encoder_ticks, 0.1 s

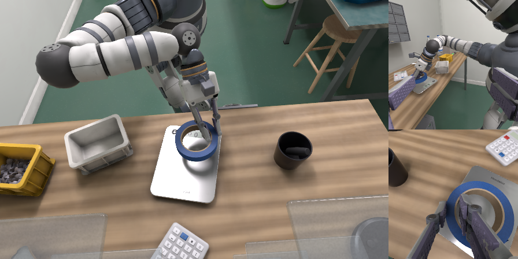R joints 142 68 68 135 67 88 91, 423 -309 472, 54 -25 -80, -43 -90 -1, 22. L joints 143 53 58 102 16 -72 80, 330 71 645, -41 -91 -7, -91 41 -4, 120. Torso joints 390. Camera 626 -557 978, -40 37 -84, 74 67 -6
3667,2823,2823,3583,2809,3046,3087,22,3677,2657,2707,3212,2231,1233,2961,120,390

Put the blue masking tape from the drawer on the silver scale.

3663,2910,2795,3549,2764,3004,2982,0,3677,2657,2707,3211,2231,1232,2961,120,390
